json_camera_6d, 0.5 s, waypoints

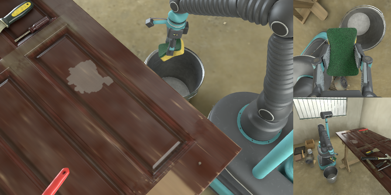R 87 -194 1542, -12 53 84, -2 -85 53, 47. Camera 1892, 4 -43 -90
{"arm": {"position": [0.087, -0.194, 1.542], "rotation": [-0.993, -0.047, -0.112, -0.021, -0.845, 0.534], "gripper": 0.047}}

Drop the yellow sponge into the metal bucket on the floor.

{"arm": {"position": [0.113, -0.184, 1.666], "rotation": [-0.994, -0.105, 0.029, 0.106, -0.855, 0.507], "gripper": 0.046}}
